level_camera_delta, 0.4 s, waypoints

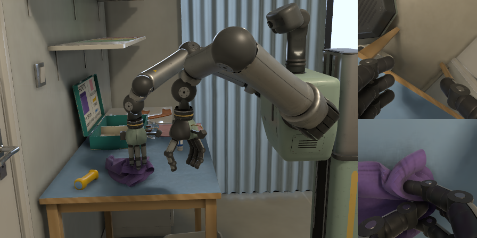R -169 500 1337, 1 100 5, 16 5 -99, 0, tips 0 4 139, 23 -6 141, 0 17 149, -23 -7 140. L 2 419 1110, -3 100 0, -82 -3 -57, 54, tips 0 37 145, 23 -35 147, 0 -35 147, -23 -35 147. Base. Camera 1352, -1 24 97, 100 3 0

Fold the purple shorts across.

R501515495497500500501t500516489i500497499m500472488r500498499 L500500500500500500499t500500500i500500500m500500500r500500500 B500500500
